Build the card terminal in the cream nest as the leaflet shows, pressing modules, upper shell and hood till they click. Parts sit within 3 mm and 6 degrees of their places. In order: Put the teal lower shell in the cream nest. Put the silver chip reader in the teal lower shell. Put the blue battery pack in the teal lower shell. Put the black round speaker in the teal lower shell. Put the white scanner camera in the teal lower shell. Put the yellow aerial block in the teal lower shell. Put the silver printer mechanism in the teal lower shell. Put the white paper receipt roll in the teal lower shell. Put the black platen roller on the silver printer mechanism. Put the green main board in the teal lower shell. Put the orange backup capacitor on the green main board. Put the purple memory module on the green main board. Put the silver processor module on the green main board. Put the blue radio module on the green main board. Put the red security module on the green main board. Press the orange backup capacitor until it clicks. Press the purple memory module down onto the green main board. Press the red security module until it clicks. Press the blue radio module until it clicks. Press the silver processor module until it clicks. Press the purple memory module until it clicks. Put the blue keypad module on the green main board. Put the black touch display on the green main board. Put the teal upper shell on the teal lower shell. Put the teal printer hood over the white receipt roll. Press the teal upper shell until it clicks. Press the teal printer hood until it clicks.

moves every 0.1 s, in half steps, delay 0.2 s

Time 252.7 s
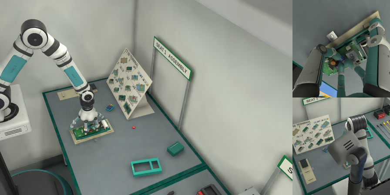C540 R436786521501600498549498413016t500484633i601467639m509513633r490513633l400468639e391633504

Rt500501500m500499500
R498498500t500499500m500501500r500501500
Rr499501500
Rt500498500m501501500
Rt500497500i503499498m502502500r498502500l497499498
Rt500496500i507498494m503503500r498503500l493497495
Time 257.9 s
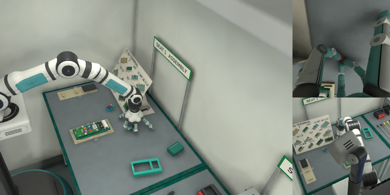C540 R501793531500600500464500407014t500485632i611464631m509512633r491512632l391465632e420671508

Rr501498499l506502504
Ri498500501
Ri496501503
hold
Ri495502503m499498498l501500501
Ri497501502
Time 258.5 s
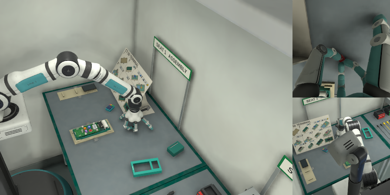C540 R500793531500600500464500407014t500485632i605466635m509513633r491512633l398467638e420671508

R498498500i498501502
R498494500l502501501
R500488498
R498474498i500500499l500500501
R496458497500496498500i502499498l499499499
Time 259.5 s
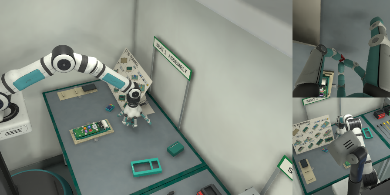C540 R497781530501600500477500403014t500485633i602467638m509512632r491512633l401467641e416660507

R442494484500434502500i499501501
R442498484500436500500
R441498486500434500500
R441498486500434502500
R442498484500434502500
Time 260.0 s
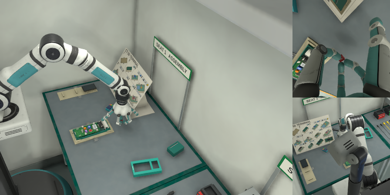C540 R481777526501600500537500407014t500485633i601467639m509512632r491512633l394466636e407647504

R442498484500434500500
R441498486500434500500
R439498486500434502500
R442500484500434502500
R442500484500434500500
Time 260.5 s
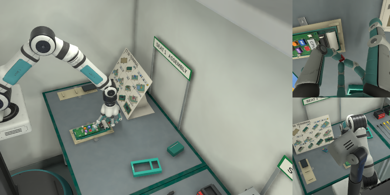C540 R465776523501600500585500447014t500485633i601467639m509512632r491512633l394466636e399639502

R442498484500436500500
R441498486500436502500
R443502486500436502500
R449506487500442500500
R457510488500452500500
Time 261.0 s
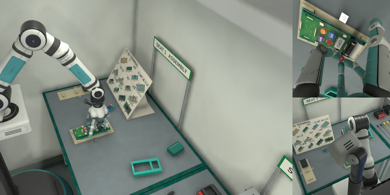C540 R449776519500600500600500507014t500485633i601467639m509512632r491512633l394466636e391632500

R469514490500466502500
R481516493500480502500
R490512497500490500500
R494506497
hold
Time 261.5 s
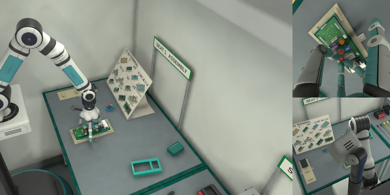C540 R439780516500600500589501545014t500485633i601467639m509512632r491512633l394466636e389630500

hold
R500498498i501500499m499500500r502498498
hold
hold
R500498498
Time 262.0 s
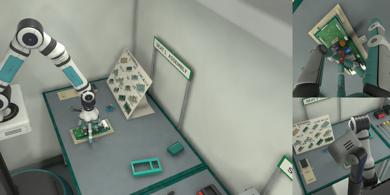C540 R439781516500600500588500547014t500485633i601468639m509513633r491512632l394466636e389631500

hold
hold
R498502498504498501500
R498504498506496501500
R498504498506498503500
R498504498
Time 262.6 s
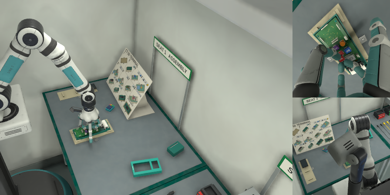C540 R439781516499600501588500548014t500485633i602467638m509513633r491512632l394466636e390631500

R500504498
R500504498
R498506500
R498508500
R498510498
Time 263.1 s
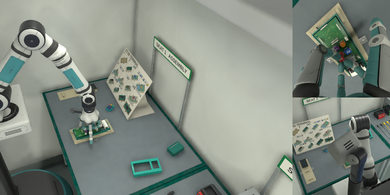C540 R439783516498600503588500548014t500485633i602467638m509513633r491512632l394466636e391632499

R500510498
R500506498
R498504498
R498502498
hold
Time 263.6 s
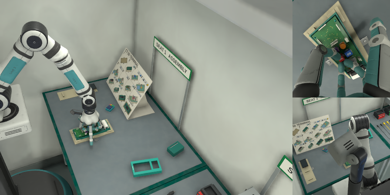C540 R439785516498600503588500548014t500485633i602467638m509513633r491512632l394466636e393633500

Rm500499499r501498498
hold
Rm500499500r501498499
Rt500501499r500499500
Rt500499500m500501500r500501500
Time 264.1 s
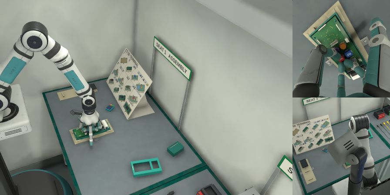C540 R439786516498600503588500548014t500485633i602467638m509513632r491512632l394466636e393634500

Rr499501500
Rt500498500m501501500
Rm501502500r499502500
Rt500498500m502502500r498503500
hold
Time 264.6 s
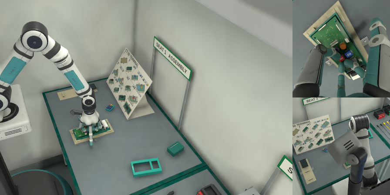C540 R439786516498600503588500548016t500484633i602467638m509513632r491513632l394466636e393634500

Rr498503501
Rt500499500
hold
R498490500
R498480500500498500500
R498466498500494500500i504499497r500500501l497499498
R498454498500488500500i507497494r500499500l495498496
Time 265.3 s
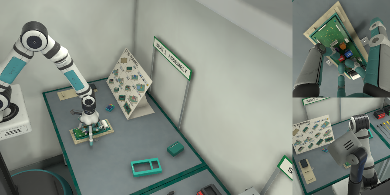C540 R439785516498600503588500548021t500482633i602467638m511515632r489516632l394466636e393633500

R494450499500482500500i509497493
R494452501500478500500i507497494l496499496
R496462499500478500500i505498496l497499497
R496472499500482500500l497499497
R496480499500488500500
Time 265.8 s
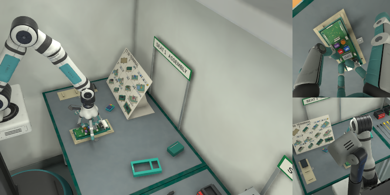C540 R438775516498600503582500557021t500482633i609465632m511515632r489516633l390464632e384627498

R498488500500492500500
R498494498
hold
R498498498
hold
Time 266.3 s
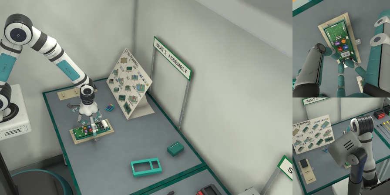C540 R438769516498600502574500568021t500482633i613463629m511515632r489515632l387463629e380625497

hold
Rt500506503i489504509m499498502r502498502l510504509
Rt500522505i462515524m503505515r500502514l538515524
Rt500535501i436525526m503505520r500505520l565526527
Rt500535495i428527517m503505518r499506517l572529518
Rt500523492i452518507m500500508r500504509l551521506
Rt500509495m499498502r501499502
Rt500503498i493503499r501499501l513505498
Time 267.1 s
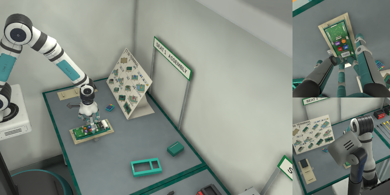C540 R438769516498600502574500567027t500514637i555486657m515522653r487521652l442486657e380625497

Rt500497502i487504495m498498497r501498497l511503496
Rt500490507i488502484m497496485r501496486l512500485
Rt500486509i494498466m500499467r499498467l509497466
Rt500485510i503495458m504504462r496501459l498494458
Ri509495471m504507471r496505470l493495470
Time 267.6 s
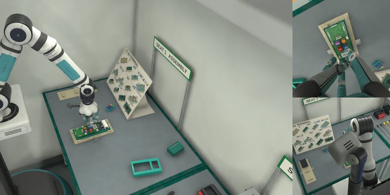C540 R438769516498600502574500567024t500520634i520498652m511516650r490518651l478498652e380625497

Rm501505482r498506482l491496487
Rt500493504m502504493
Rt500494503i503499497l497499497
Ri502499497m501502499r499501499l498499497
R496500499500492500500
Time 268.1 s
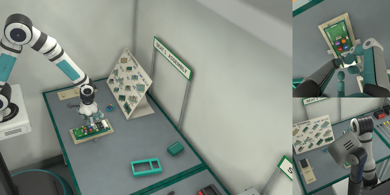C540 R438769516498600502574500567021t500504645i524493612m515520609r485521609l476492611e380625497

R494502499500480500500
R492504501500462498500
R488504500500448498500
R486506502498438498500
R484508502498430498500
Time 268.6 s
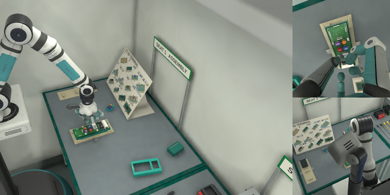C540 R437770517498600502562500578020t500500647i526492609m516522609r484522609l474492608e380625497

R484508502500428500500
R484508502500428500500
R484510502500430498500
R486512502500434498500
R488512500500444498500
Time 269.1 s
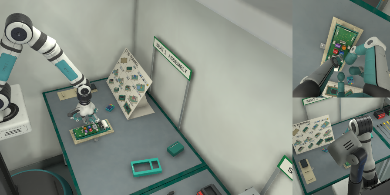C540 R433772517498600500502500600020t500500647i526492609m516522609r484522609l474492608e380625498

R490514501500456498500
R492516501500472500500
R496516499502484500500
R498508498
R498500498500498500500
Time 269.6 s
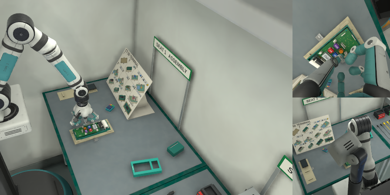C540 R430776518500600499456500590020t500500647i526492609m516522609r484522609l474492608e382626500

R498498498
hold
R498500498
R500508498
R502516500
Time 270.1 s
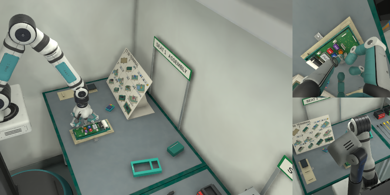C540 R430778518500600500453500588020t500500647i526492609m516522609r484522609l474492608e383627500

R502518498
R500518498
R499518496
R499520494
R499526494
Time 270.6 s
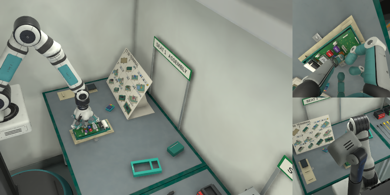C540 R431782518500600500453500588020t500500647i526492609m516522609r484522609l474492608e386629502

R498532498t500496502
R496532501
hold
R493512505t500489507
R491494505t500483511
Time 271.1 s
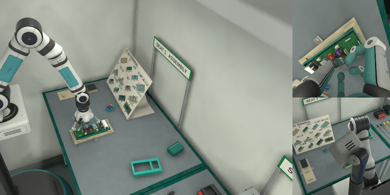C540 R431784517500600501453500588027t500511639i526492609m516522609r484522609l474492608e389630502

R494478501t500485510
R499472496t500484509
R509480477
R515494462t500501500
R512506471t500506497
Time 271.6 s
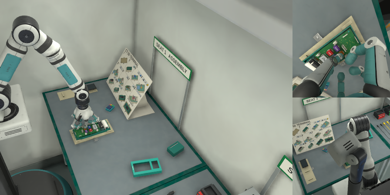C540 R431781518500600500453500588022t500497648i526492609m516522609r484522609l474492608e385629501

R506514489t500507497
R501518496
R499522494
R499528496t500499500
R496534499t500495502
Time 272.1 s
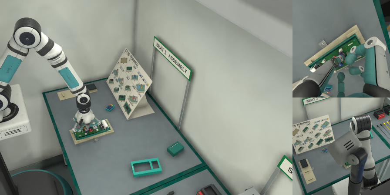C540 R434782512500600500453500588022t500503645i526492609m516522609r484522609l474492608e388629499

R496534503t500492504
Rt500492505
R491516509t500489507
R491502511t500488508
R491490509t500488508
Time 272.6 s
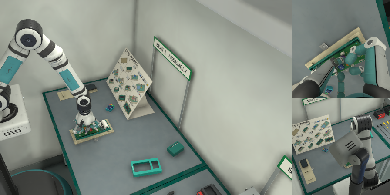C540 R434783511500600501453499588026t500509640i526492609m516522609r484522609l474492608e390631498

R497482508t500490506
R518484515t500490505
R536494519t500499500
R528506514t500504498
R510514503t500506497
